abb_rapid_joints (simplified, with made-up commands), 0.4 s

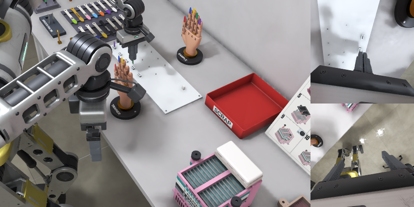R joints -6 122 37 121 -48 94 -135, 296 -274 1157, 0 0 -100, 0 -100 0, 110. L joints 101 65 -118 107 -91 71 -22, 411 320 879, 0 0 -100, -89 -45 0, 1. Torso joints 408. Base. Camera 334 -767 1758, 11 68 -72, 99 -10 6
T_ROB_R: MoveAbsJ [-6.1,122.5,36.5,121.0,-47.7,94.5,-134.6], v10, fine, tool0;
T_ROB_R: g_MoveTo 110.0;
T_ROB_L: MoveAbsJ [101.0,64.9,-118.1,106.9,-90.8,71.0,-22.1], v10, fine, tool0;
T_ROB_L: g_MoveTo 0.8;
Set_torso [408.4];
Set_base [0.0,0.0,0.0];

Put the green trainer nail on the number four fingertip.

T_ROB_L: MoveAbsJ [108.5,61.0,-111.2,113.6,-83.8,81.7,-12.6], v300, fine, tool0;
T_ROB_L: g_MoveTo 0.0;
Set_base [-0.1,-0.1,0.0];
